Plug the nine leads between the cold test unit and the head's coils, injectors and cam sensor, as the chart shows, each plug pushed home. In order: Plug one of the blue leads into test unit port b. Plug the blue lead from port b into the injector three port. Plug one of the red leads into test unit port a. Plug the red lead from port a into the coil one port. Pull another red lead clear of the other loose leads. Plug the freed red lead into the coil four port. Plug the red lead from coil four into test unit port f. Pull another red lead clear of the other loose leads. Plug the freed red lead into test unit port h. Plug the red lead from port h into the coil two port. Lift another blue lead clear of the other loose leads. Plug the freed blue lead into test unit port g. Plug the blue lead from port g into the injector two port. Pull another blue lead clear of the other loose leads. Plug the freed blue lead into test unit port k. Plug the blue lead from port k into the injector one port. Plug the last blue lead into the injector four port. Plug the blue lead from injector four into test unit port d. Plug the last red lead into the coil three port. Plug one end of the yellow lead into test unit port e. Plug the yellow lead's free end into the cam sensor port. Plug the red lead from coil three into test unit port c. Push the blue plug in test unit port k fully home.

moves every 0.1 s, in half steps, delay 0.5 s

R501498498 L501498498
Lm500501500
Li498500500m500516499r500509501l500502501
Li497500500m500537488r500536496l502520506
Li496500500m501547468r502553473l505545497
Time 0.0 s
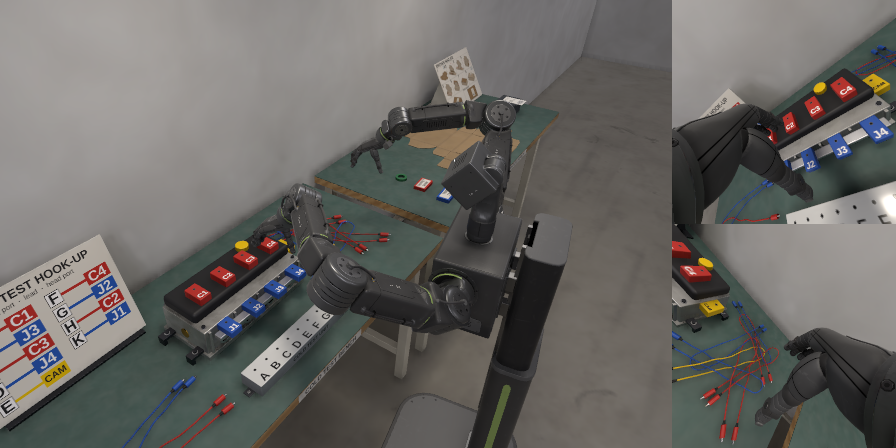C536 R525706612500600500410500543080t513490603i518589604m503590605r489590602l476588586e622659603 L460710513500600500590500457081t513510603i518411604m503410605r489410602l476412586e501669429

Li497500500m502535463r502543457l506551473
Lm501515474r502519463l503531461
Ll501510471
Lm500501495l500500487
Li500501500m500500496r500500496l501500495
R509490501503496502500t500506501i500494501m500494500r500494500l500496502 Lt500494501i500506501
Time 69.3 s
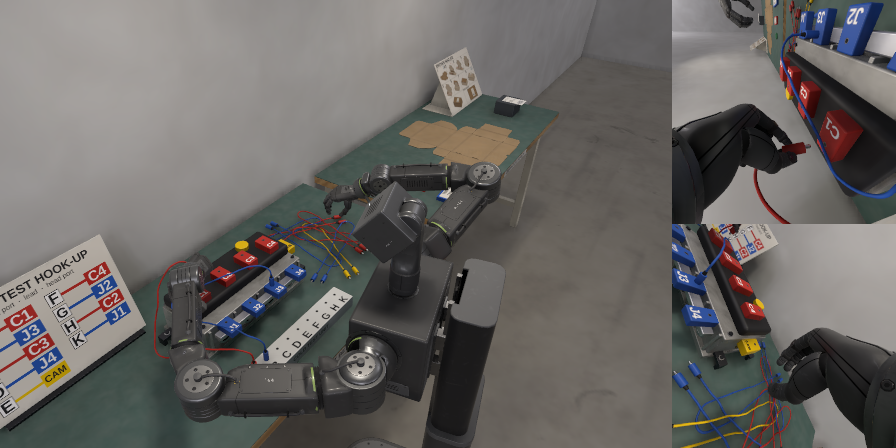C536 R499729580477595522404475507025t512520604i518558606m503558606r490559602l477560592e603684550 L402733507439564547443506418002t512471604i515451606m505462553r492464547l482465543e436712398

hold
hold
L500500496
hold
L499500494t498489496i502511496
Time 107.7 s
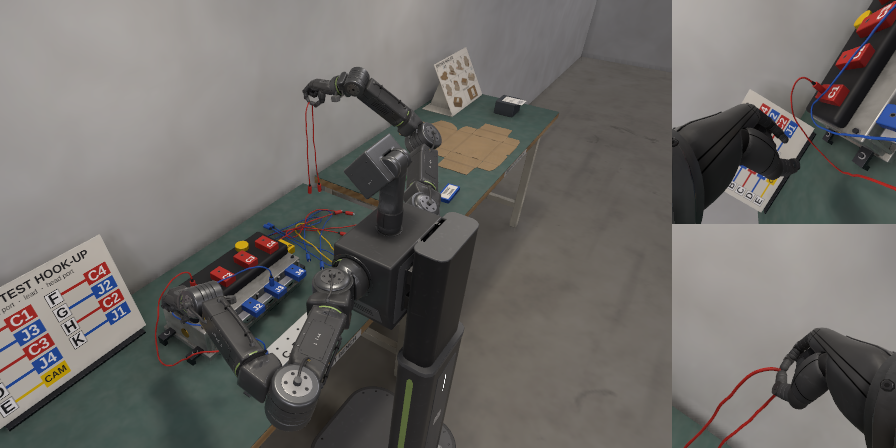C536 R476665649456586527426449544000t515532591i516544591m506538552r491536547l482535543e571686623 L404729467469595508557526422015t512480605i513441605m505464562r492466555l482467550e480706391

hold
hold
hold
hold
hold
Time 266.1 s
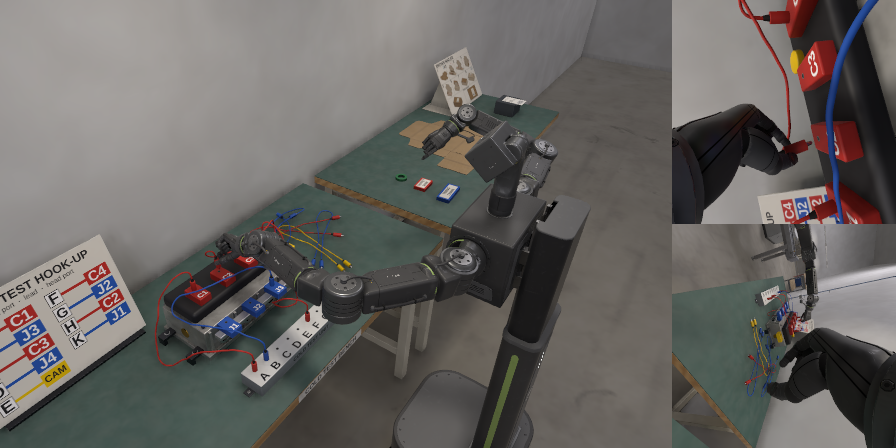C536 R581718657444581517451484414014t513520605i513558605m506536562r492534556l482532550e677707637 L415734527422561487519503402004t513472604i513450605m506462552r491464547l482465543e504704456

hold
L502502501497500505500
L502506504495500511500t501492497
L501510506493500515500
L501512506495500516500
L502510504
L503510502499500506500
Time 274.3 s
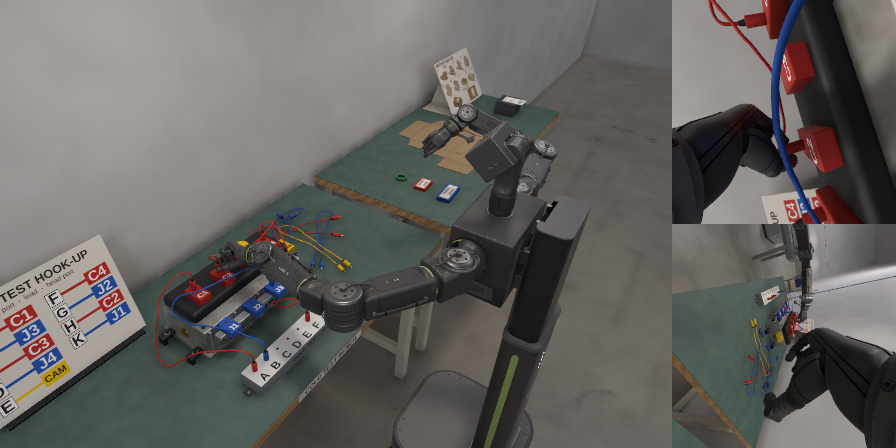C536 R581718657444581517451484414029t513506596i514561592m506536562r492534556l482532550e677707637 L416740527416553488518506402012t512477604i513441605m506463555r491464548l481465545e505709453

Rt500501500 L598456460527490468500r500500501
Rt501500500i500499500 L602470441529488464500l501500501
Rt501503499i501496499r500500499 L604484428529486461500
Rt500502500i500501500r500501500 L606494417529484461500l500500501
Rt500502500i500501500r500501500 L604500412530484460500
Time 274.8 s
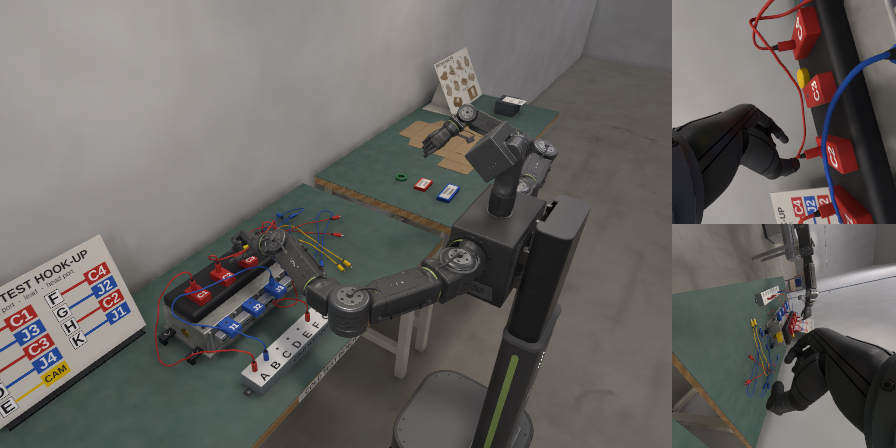C536 R581718657444581517451484414017t513517591i514559592m506536562r492534556l482532550e677707637 L429730527420559489521510403014t512479605i513442606m506463562r491466555l482467549e509706446

L605506407527484460500
Re499498502 L604508405527484460500e603526425
L605510403524482461500e609532431
Rr500499500 L607510404524482461500e611538442
L599508413521484466500
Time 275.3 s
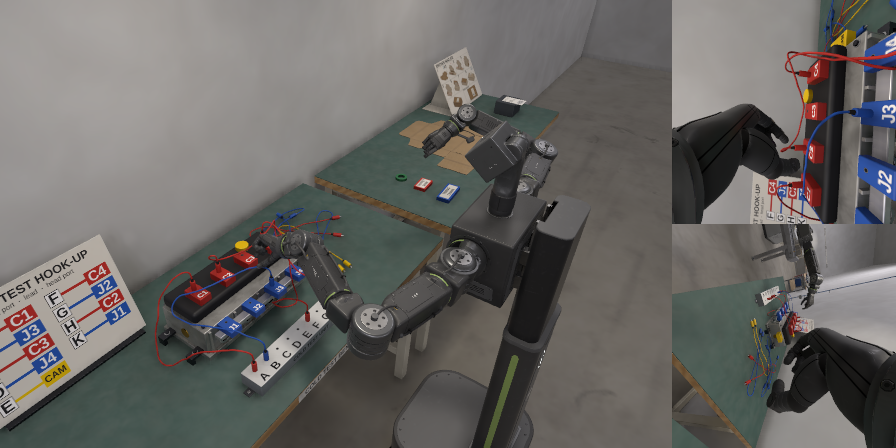C536 R581718657444581517451484414014t514520591i514558591m506536562r492534556l482532550e677707637 L451727513438578496535523409014t512479605i513442606m506463562r492466555l482467550e522708429

L586506426516486470500
L563502448511490479500
L537500471507494485500
hold
L505500496
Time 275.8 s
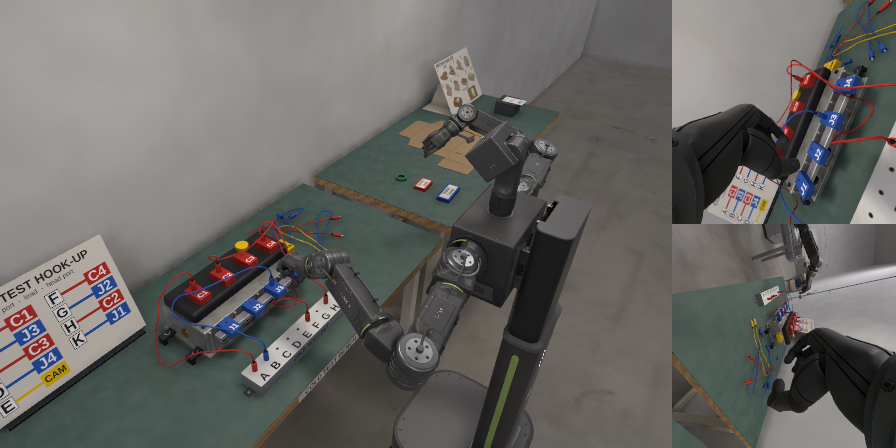C536 R582718657444581517451484414014t514521591i514558591m506536562r492534556l482532550e677707637 L470729495458591504550527418014t512479605i513442606m506463562r492466555l482467550e540712417

hold
hold
hold
hold
hold
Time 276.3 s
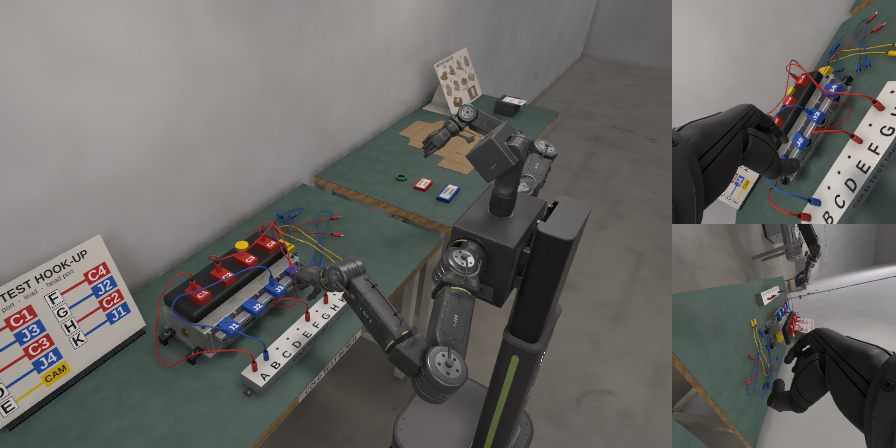C536 R582718657444581517451484414014t514521591i514558591m506536562r492533556l482532550e676707637 L480729487469595508558525422014t512479605i513442606m506463562r492466555l482467550e553716412

R502500497
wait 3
B501500502
B505500512
B512499529
B519499546
B524499557
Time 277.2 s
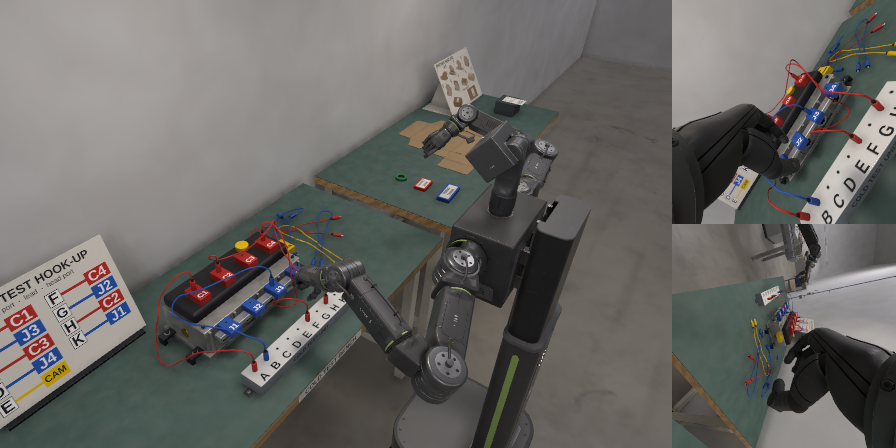C536 R582719657444581517451484414014t514521591i514558591m506536562r492533556l482532550e677707637 L480729487469595508558525422014t512479605i513442606m506463562r492466555l482467550e553716412

B525499560
B523499555
B518499542
B510500524
hold
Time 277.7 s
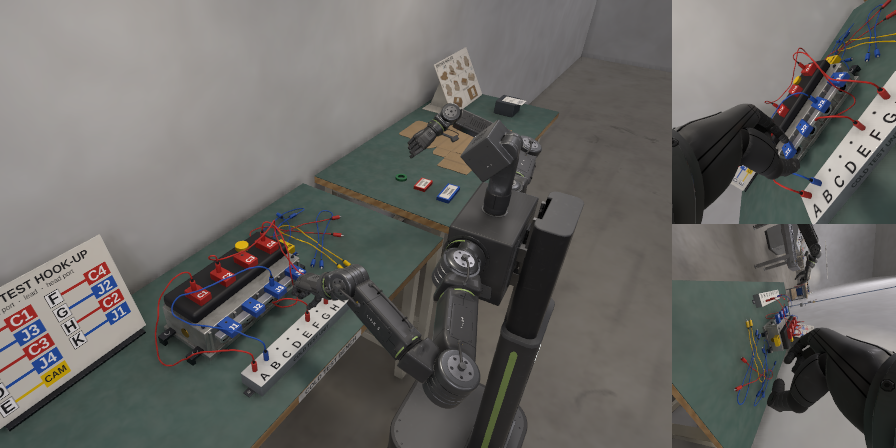C536 R564718656442581511460484410014t514520591i514558591m506536562r492533556l482532550e664707644 L480729477468595505565525429014t512479605i513442606m506463562r492466555l482467550e558716410

hold
hold
hold
hold
hold
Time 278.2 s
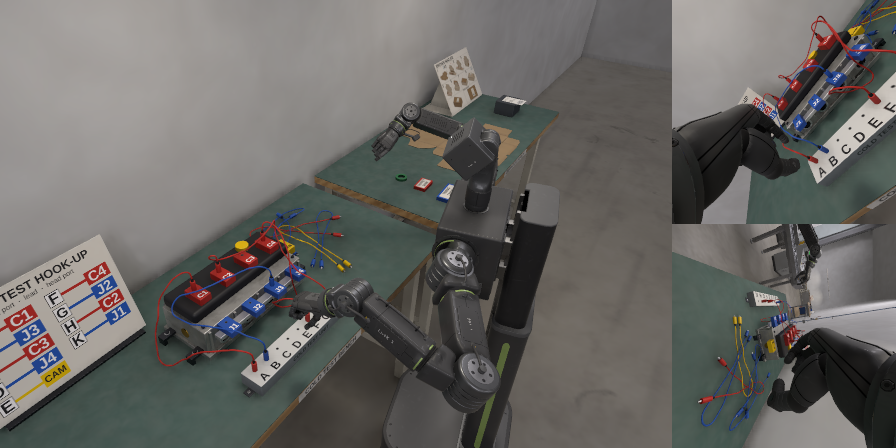C536 R536719651442581502474484405014t514520591i514558591m506536562r492533556l482532550e633707655 L479729462468595500575525439014t512479605i513442606m506463562r492466555l482467550e569717407

hold
hold
R482500503498512496500t500502500
R458504507496526491500t500505499i500496499r500500499
R437512510494536487500t500502500i500498500r500501500
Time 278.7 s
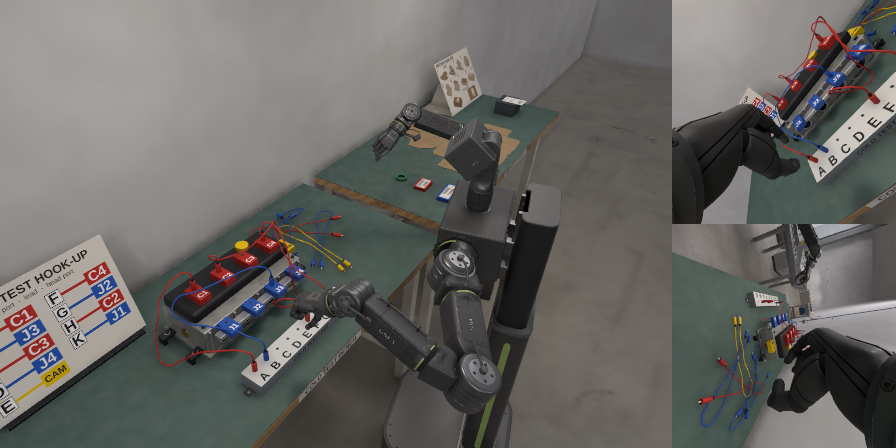C536 R536719651442581503474484405014t514520591i514558591m506536562r492533556l482532550e633707655 L480729462468595500575525439014t512479605i513442606m506463562r492466555l482467550e569716407

R426518513492542486500t500503499i500497499
R422524512492546486500t501508497i501492497m500500498r500500498l500501499
R422528512492546486500t500499500i500499500m499500500r500499500l500501500
R422532512492548486500t501504499i501495499m500500499r500500499l500500499
R421536514491548488500t500496502i499503502m500500502r500500501l500500501
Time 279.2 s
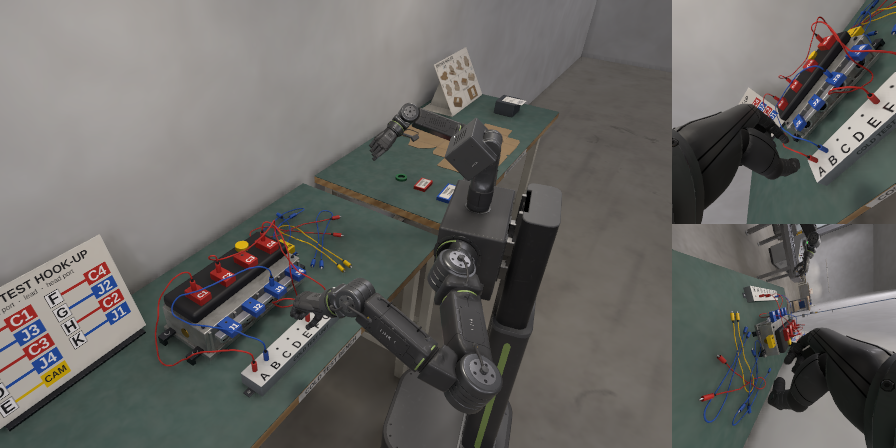C536 R532719652445583506466484408010t514523590i514556591m506536562r492533555l482532550e631707656 L480729462468595500575525439014t512479605i513442606m506463562r492466555l482467550e569716407

R421538514491548488500
R423540514490548489500l500500501
R425544515490546489500
R426546513489546491500i500501500e434502499
R427548516489548491500e432500495
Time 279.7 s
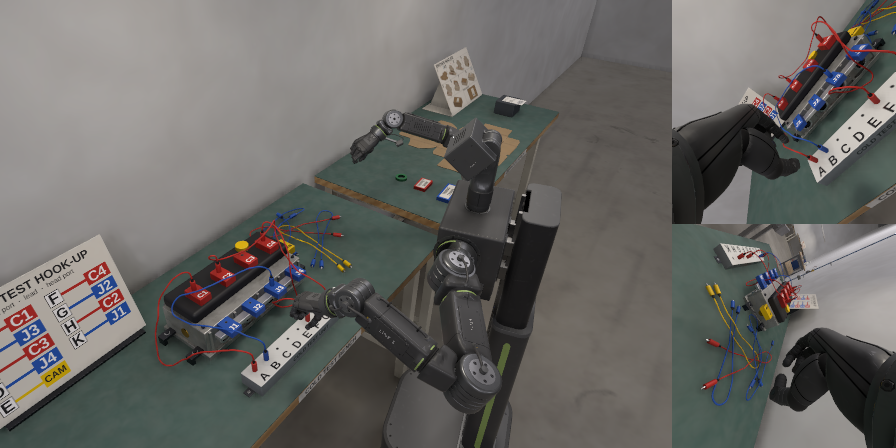C536 R517725655458589516437484424003t515527589i515551590m505536561r492534555l482533549e620708658 L480729462468595500575525439014t512479605i513442606m506463562r492466555l482467550e569716407

R428548514489548491500
R429552515489548491500
R432552514488548493500
R434554515488548493500
R437556515488548493500
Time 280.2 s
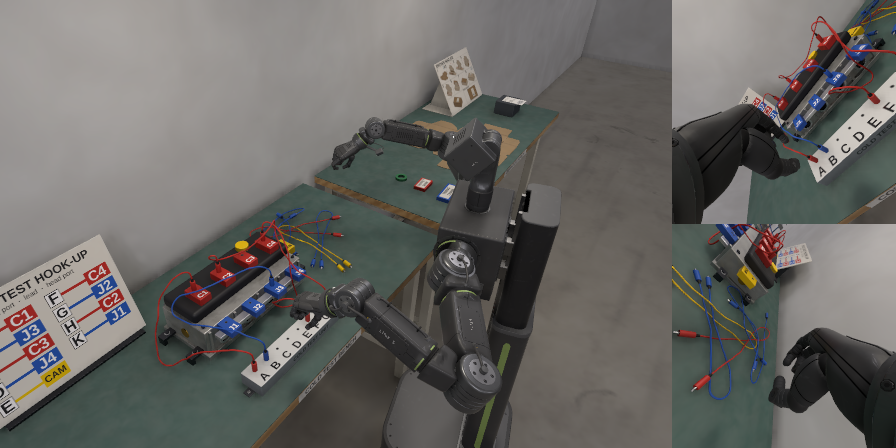C536 R501735659472594520415486450008t515524591i515554591m505536563r492534555l482533550e606710659 L480729462468595500575525439014t512479605i513442606m506463562r492466555l482467550e569716407

R438558513487548494500
R440560512487548494500
R443560512487548494500
R448560512488548497500
R450562512488548497500
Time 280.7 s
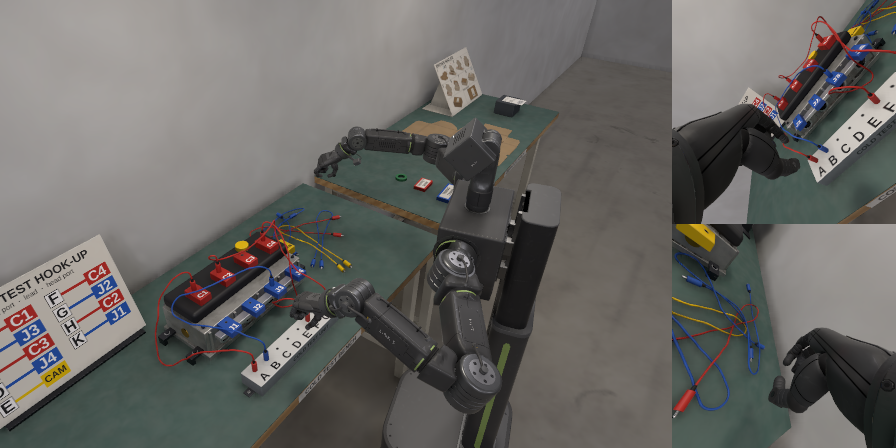C536 R487745662486597518402489482009t515524591i515555591m505536563r492534555l482533550e592711656 L480729462468595500575525439014t512479605i513442606m506463562r492466555l482467550e569716407

R455564512488548497500
R460564511488548497500
R466566509488548497500
R474564507488548500500e443522455
R482560506490544501500e454518460
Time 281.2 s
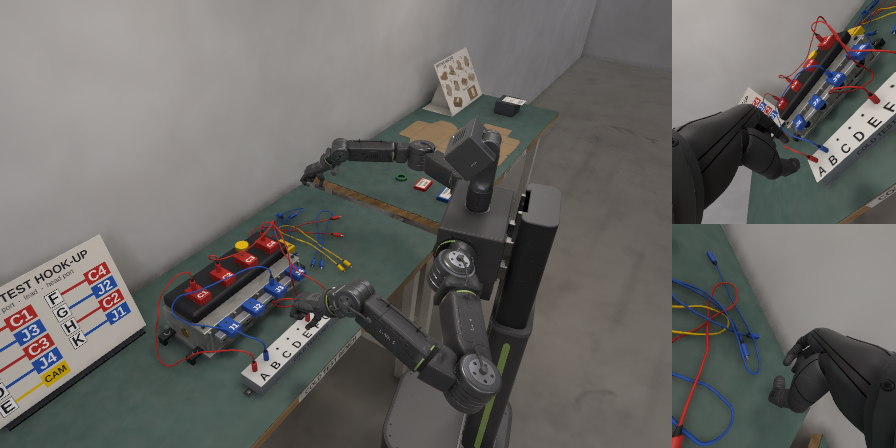C536 R475759665496599511402494519009t515524591i515555591m505536563r492534555l482533550e574715649 L480729462468595500575525439014t512479605i513442606m506463562r492466555l482467550e569716407

R492542502493530500500
hold
hold
hold
hold
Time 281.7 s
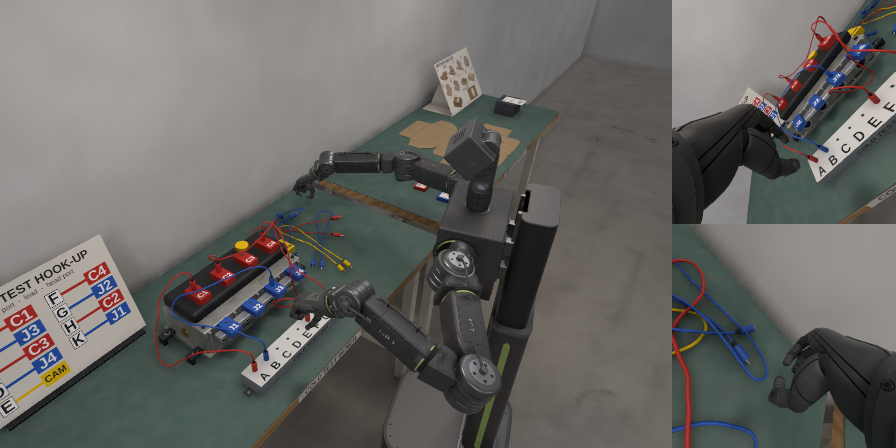C536 R468771667500600502412499548009t515524591i515555591m505536563r492534555l482533550e564719642 L480729462468595500575525439014t512479605i513442606m506463562r492466555l482467550e569716407

R502510501500490500500
R502524501500478500500
R502536501500466500500
R502542501500460500500
R502542501501462503500
R504544500501472503500
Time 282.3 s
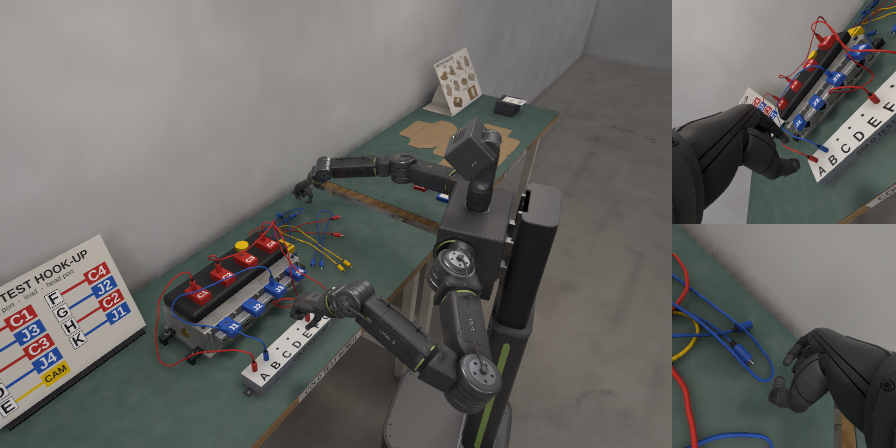C536 R467775667500600500417500556009t515524591i515555591m505536563r492534555l482533550e560721639 L480729462468595500575525439014t512479605i513442606m506463562r492466555l482467550e569716407

R504542500502482501500
R503538502500492500500
R503526499
hold
R503504499
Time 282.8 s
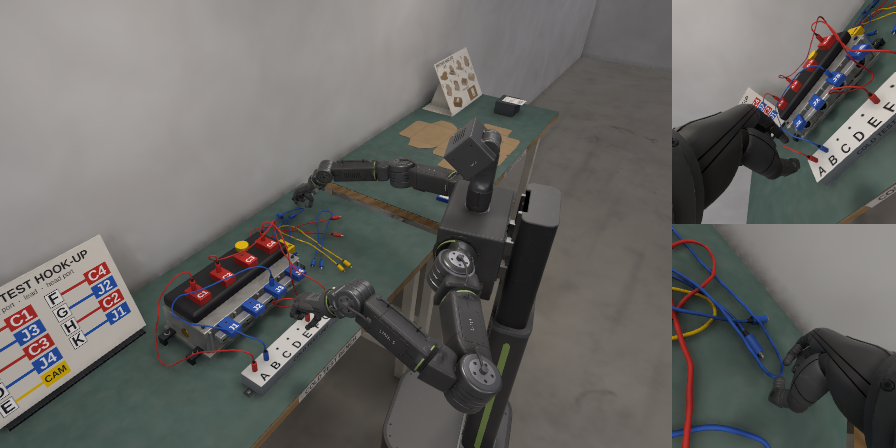C536 R467782667500600500407500538009t515524591i515555591m505536563r492534555l482533550e559725637 L480729462468595500575525439014t512479605i513442606m506463562r492466555l482467550e569716407

R503502499t500503500i500498501
Rt500505500i500496501
Ri500496501
Ri500496500
Ri500496500
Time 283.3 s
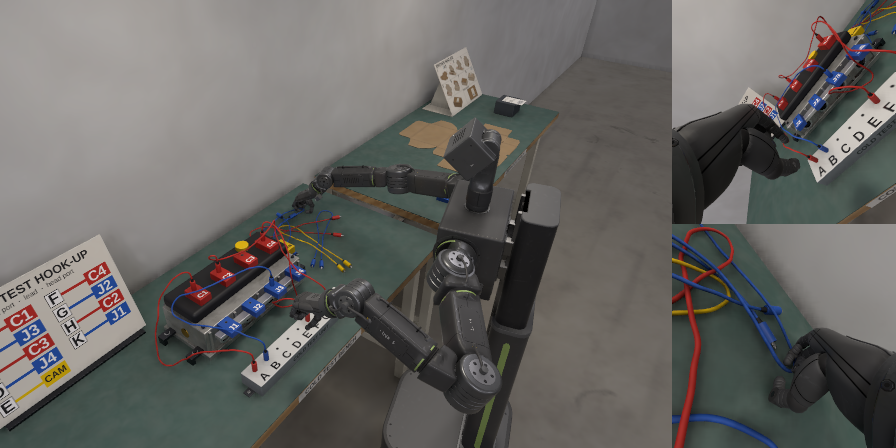C536 R467789667500600500405500530009t514524590i515555591m505536563r492534555l482533550e557729633 L480729462468595500575525439014t512479605i513442606m506463562r492466555l482467550e569716407

Rt500501500i500496501
Rt500502500i500496501
Rt500503500i500496500
Rt500504500i500496500
Rt500504500i500496500
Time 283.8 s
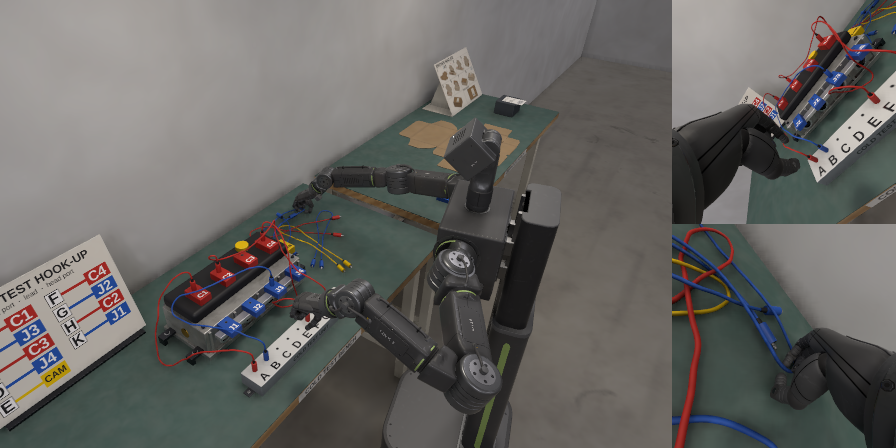C536 R467789667500600500405500530002t515529590i515550591m505536563r492534555l482533550e556729633 L480729462468595500575525439014t512479605i513442606m506463562r492466555l482467550e569716407

Rt500504500
Rt500504500i500496499
Rt500504500i501496499
Rt500505500
hold
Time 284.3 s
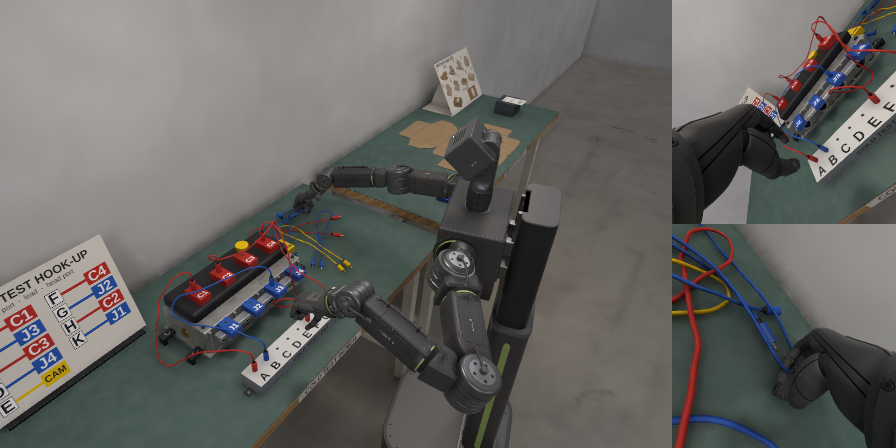C536 R467789667500600500405500530000t515532590i516544591m506536563r492534555l482533550e556729633 L480729462468595500575525439014t512479605i513442606m506463562r492466555l482467550e569716407

hold
Rt500505499
hold
Rt501501499i500499499
Rt501505497i500495497m500500499r500500499l500500499
Rt502510493i501490493m500500497r500500498l500500498
Rt503514491i503487491r500500497l501500498
Rm500500497l501500498
Rm500500497r500500498l501500498
Ri503488492r500500498l500500498
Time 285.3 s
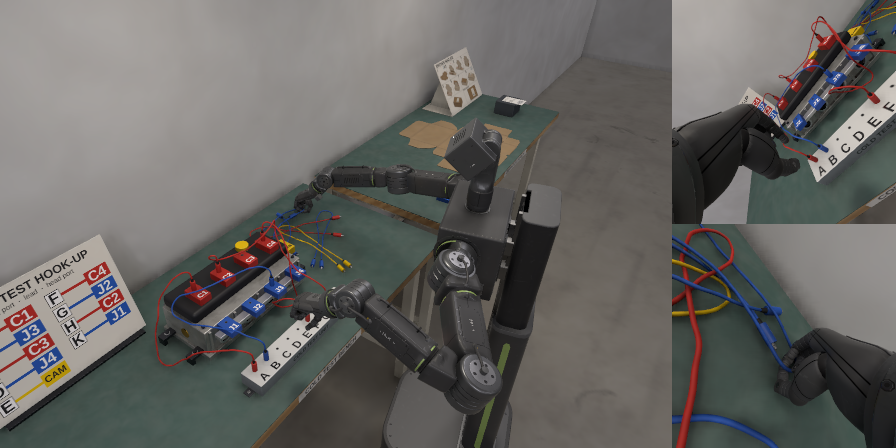C536 R467789667500600500405500530000t514535591i517543592m505536563r492534555l482533550e556729633 L480729462468595500575525439014t512479605i513442606m506463562r492466555l482467550e569716407

Rm500500497r500500498l500500498
Rr500500498l500500498
R504494500m500500497r500500498
R504486500r500500498l500501498
R503478499m500500498r500501498
R503470499m500501498
R504462500l500501499
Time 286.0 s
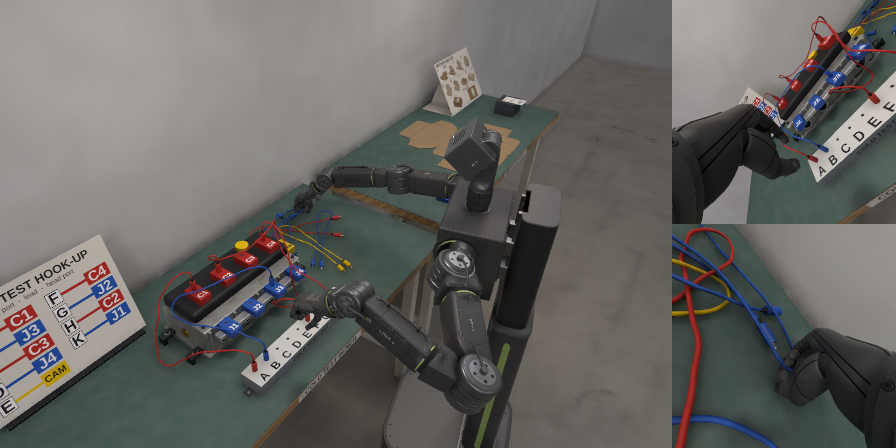C536 R467789667500600500405500530000t514535591i516543591m506536557r492533551l482533546e556729633 L480729462468595500575525439014t512479605i513442606m506463562r492466555l482467550e569716407

R504454500m500501499r499501499
R503450499
R502452501r500501499
R503466499r500501499
hold
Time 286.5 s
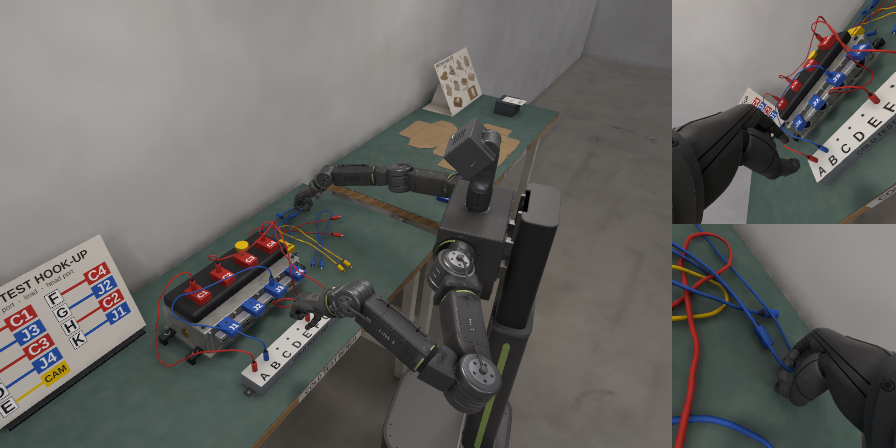C536 R467786667500600500405500530000t514535591i516543591m506537553r492534548l482534543e558727636 L480729462468595500575525439014t512479605i513442606m506463562r492466555l482467550e569716407

hold
Rr500501500
hold
hold
hold
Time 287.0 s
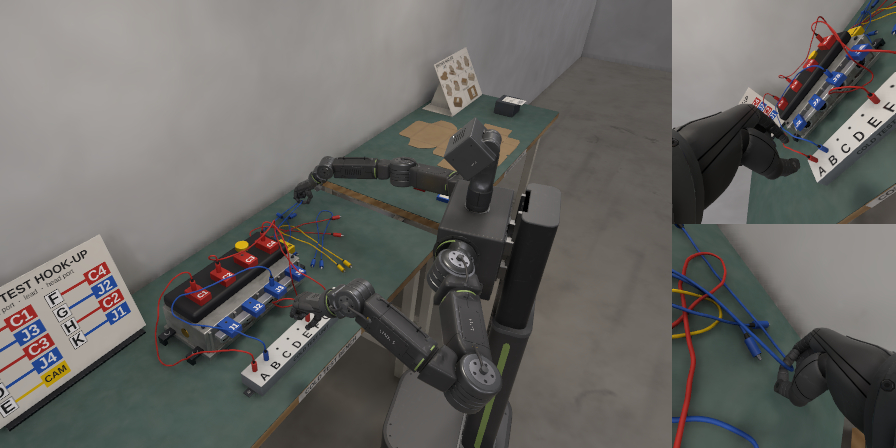C536 R467777667500600500405500530000t514535591i516543591m506538553r492535547l482535543e560723638 L480729462468595500575525439014t512479605i513442606m506463562r492466555l482467550e569716407

hold
R503478499
R504454498501500503500
R504424493503500507500e521464527
R507406488503500511500e534456536
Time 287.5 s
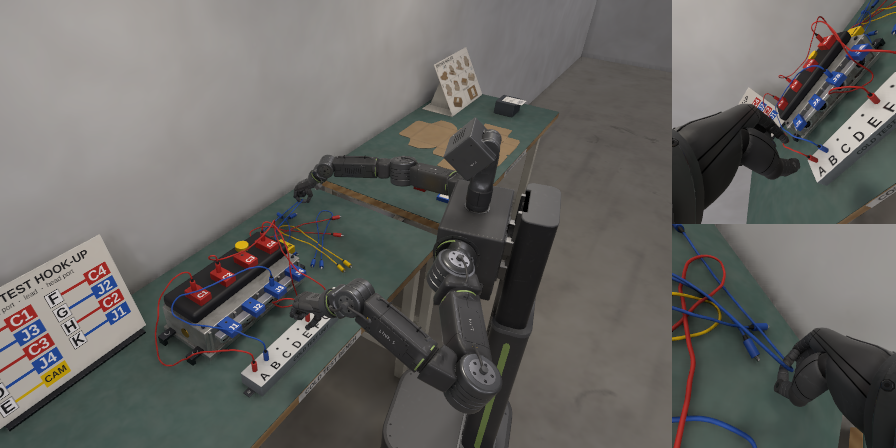C536 R467777667500600500405500530000t514535591i516543591m506538553r492536547l482535543e560723638 L480729462468595500575525439014t512479605i513442606m506463562r492466555l482467550e569716407

R509390482503500514500
R512384477504500517500
R512378472504500517500
R512378470504500517500
R511376467504500517500
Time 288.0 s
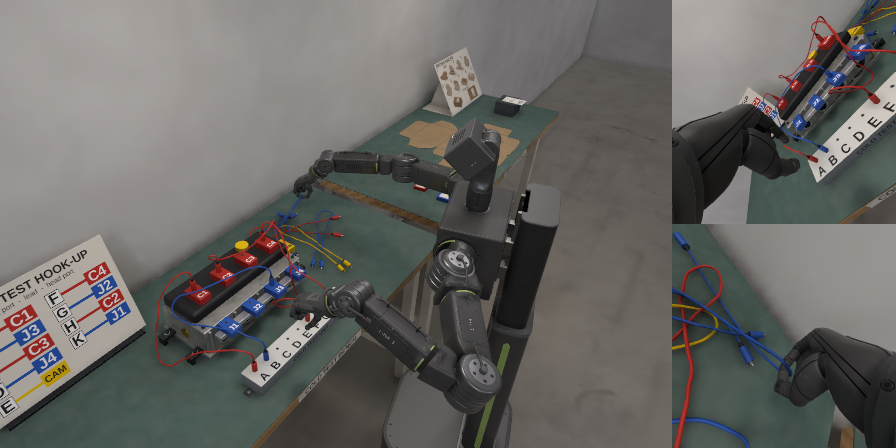C536 R467767666497600502405497530000t514535591i516542591m506538553r492536547l482535543e563719642 L480729462468595500575525439014t512479605i513442606m506463562r492466555l482467550e569716407

R511378467504500517500
R512378465504498517500e521456511
R514378466504498517500e516454508
R512376465504500517500e512454503
R513378468504500517500e509458501
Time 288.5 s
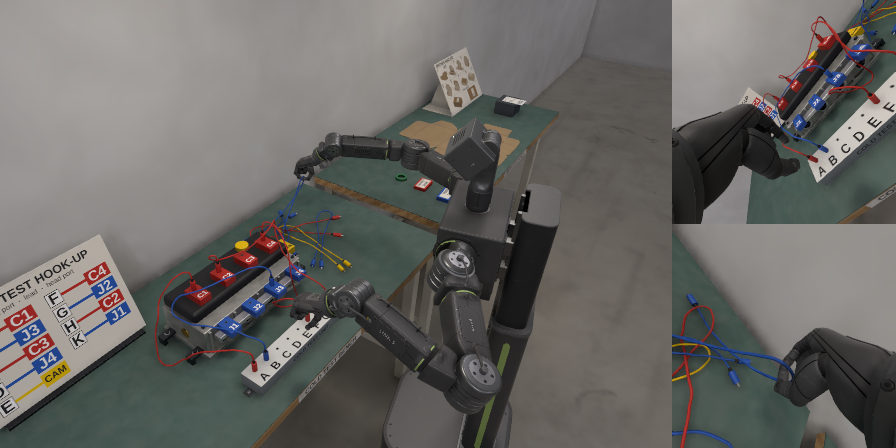C536 R468743661486599505406485530000t514535591i516543591m506538553r492536547l482535543e571710648 L480729462468595500575525439014t512479605i513442606m506463562r492466555l482467550e569717407

R512376470504500517500
R512376470506500518500
R511376471506500518500
R510376473506500518500
R509376478506500518500
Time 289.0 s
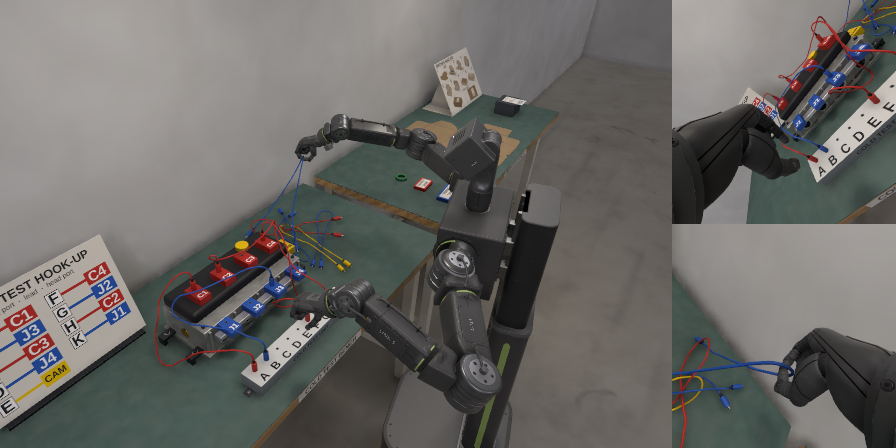C536 R470718654474596508408473530000t514535591i516542591m506538553r492536547l482535543e575701650 L480729462468595500575525439014t512479605i513442606m506463562r492466555l482467550e569717407

R510376480506500518500e493454484
R509376482506500518500e491448480
R510376485506500518500e492448479
R507380488504500517500
R508386491505500515500
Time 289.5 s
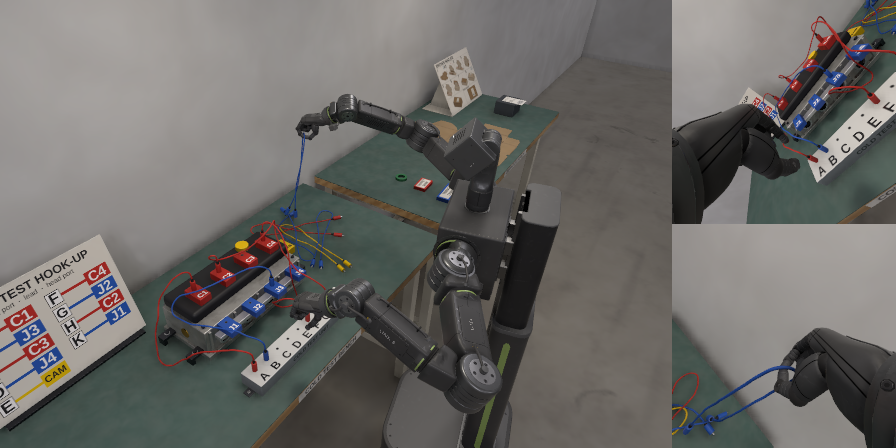C536 R471695649464593512412462528000t514535591i516542592m506538553r492536547l482535543e576695649 L480729462468595500575525439014t512479605i513442606m506463562r492466555l482467550e569716407

R506402494
R505420496503500507500
R504448498
R504472500501500503500
hold
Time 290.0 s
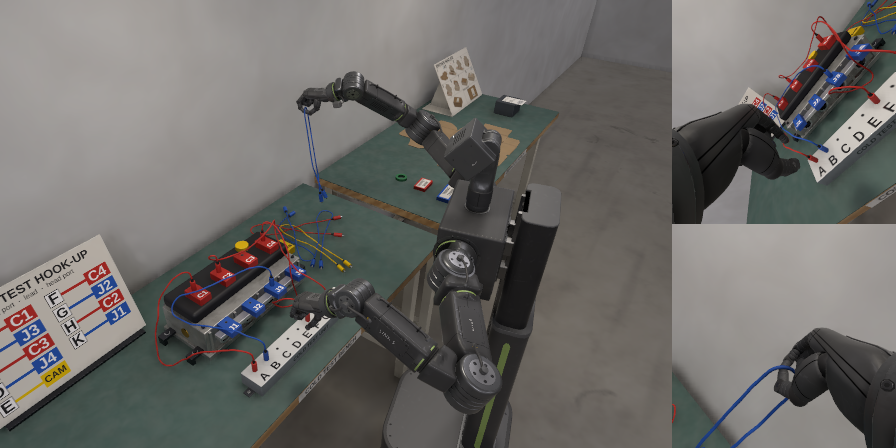C536 R472670646454587515417451527000t514535591i516542592m506538553r492536547l482535543e574685645 L480729462468595500575525439014t512479605i513442606m506463562r492466555l482467550e569716407

R503496502
hold
hold
hold
hold
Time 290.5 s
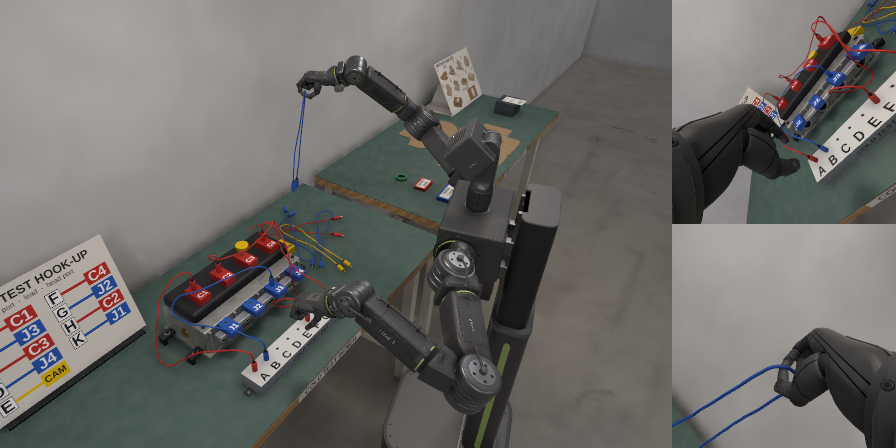C536 R472657645450585516419448526000t514535591i516542592m506538553r492536547l482535543e571678641 L480729462468595500575525439014t512479605i513442606m506463562r492466555l482467550e569716407

hold
hold
hold
hold
hold
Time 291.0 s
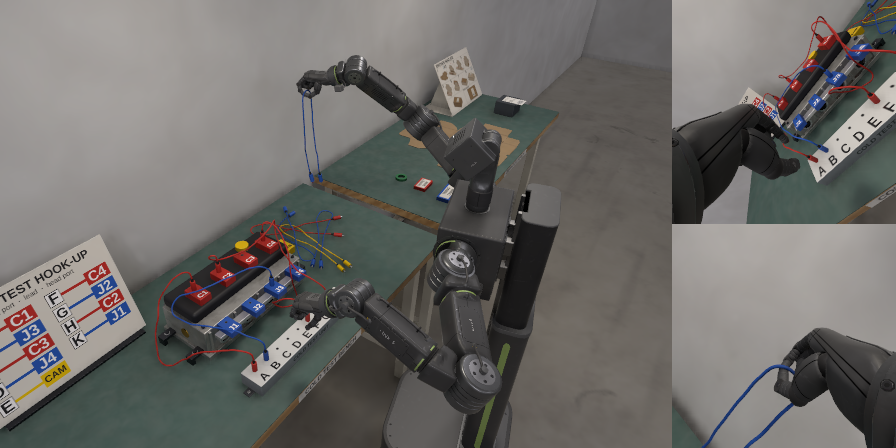C536 R472657645450585516419448526000t514535591i516542592m506538553r492536547l482535543e571678641 L480729462468595500575525439014t512479605i513442606m506463562r492466555l482467550e569716407

hold
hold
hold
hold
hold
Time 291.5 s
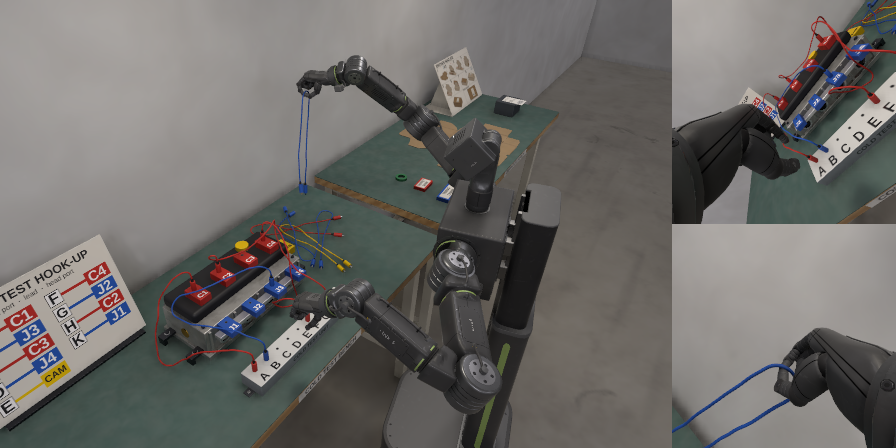C536 R472657645450585516419448526000t514535591i516542592m506538553r492536547l482535543e571678641 L480729462468595500575525439014t512479605i513442606m506463562r492466555l482467550e569716407

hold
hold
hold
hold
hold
